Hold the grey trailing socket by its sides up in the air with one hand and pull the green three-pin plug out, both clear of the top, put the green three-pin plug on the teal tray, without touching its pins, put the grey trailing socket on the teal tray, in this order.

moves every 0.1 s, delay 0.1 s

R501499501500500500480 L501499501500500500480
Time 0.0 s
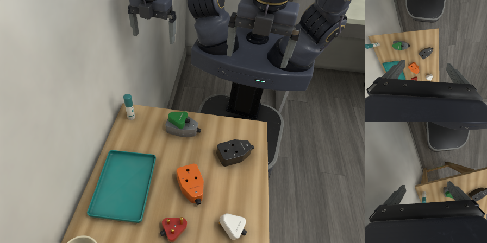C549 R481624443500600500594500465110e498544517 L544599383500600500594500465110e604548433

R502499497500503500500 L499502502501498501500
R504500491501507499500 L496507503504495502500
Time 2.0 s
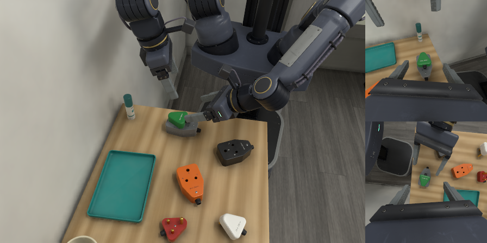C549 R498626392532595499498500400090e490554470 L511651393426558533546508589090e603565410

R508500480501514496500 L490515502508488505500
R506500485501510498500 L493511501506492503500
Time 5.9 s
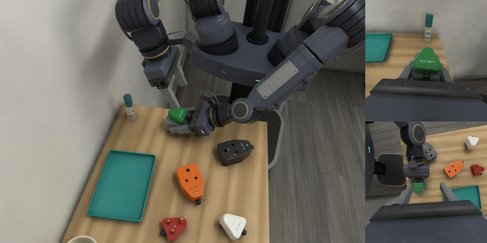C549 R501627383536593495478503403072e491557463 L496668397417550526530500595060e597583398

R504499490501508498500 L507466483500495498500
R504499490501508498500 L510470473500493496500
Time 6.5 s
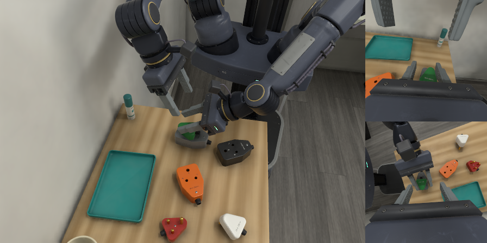C549 R503627376538592490461507408072e492559459 L503651381419557515516497599050e599569407

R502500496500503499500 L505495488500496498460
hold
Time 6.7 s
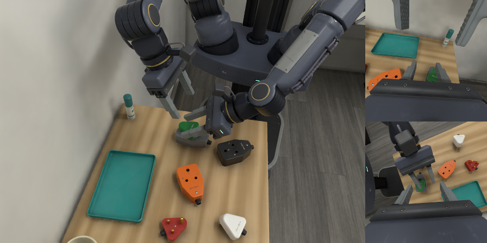C549 R504627375539592490458508410072e493560458 L504650376420558512512496599050e599567409

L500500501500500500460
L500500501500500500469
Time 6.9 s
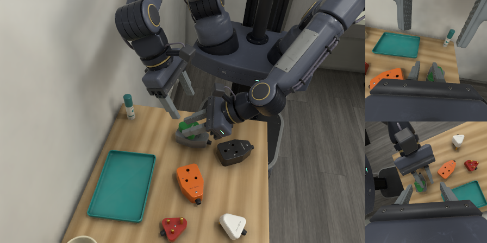C549 R504627375539591489457508410072e492560458 L504649376420559511511496599024e599567409

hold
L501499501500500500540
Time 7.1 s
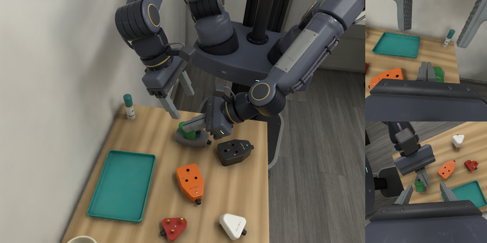C549 R504627375539591489457508410072e492560458 L504650376420559511511496599000e599567409

R498497502 L504501503499503499540
R494493504 L508504506498506498540
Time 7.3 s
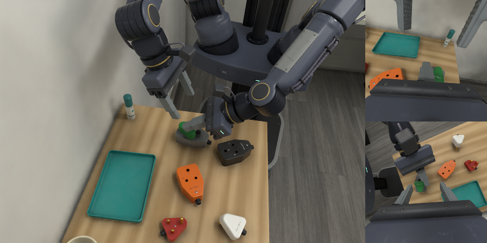C549 R504627375539591489457508410072e492560458 L504649376420559511511496599000e599567409

R491490505 L511508509498510497540
R490490505 L515510512498512497540
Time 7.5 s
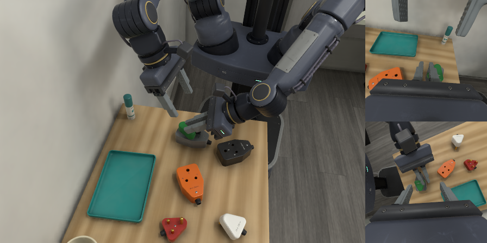C549 R502625375539591489457508410072e492560458 L506651377422561515517497599021e599567409

R491490504 L516511512497513497540
R491490505 L515510512497513496540
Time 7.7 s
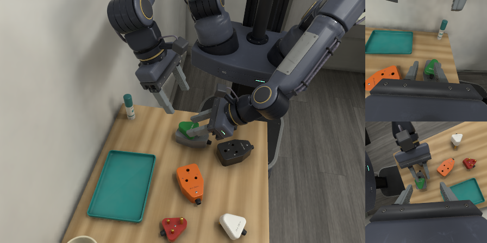C549 R500624376539591489457508410072e492560459 L509653380425563521526498597040e599567409

R491490505 L512508510498511497540
R491491505 L510506508498509497529
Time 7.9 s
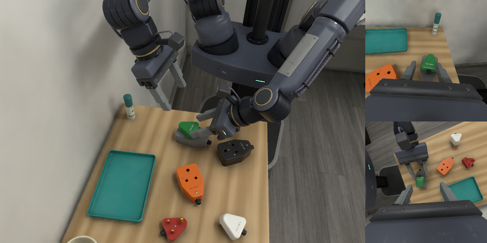C549 R498622377539591489457507410072e491559460 L511655381428565525532499595053e599568408

R494493503 L507503505
L503500503499502499500
